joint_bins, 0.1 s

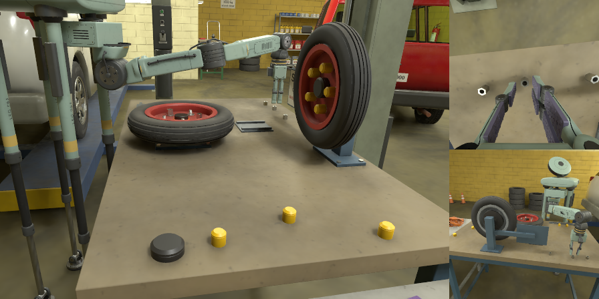R joints -4 102 -91 46 -81 97 37, 828 314 54, 0 0 -100, 22 -97 0, 30. Torso joints 619. Base. Camera 781 -1169 357, -11 93 -35, 99 13 3

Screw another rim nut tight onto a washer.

130 126 127 132 127 125 131 64 128 128 128 128
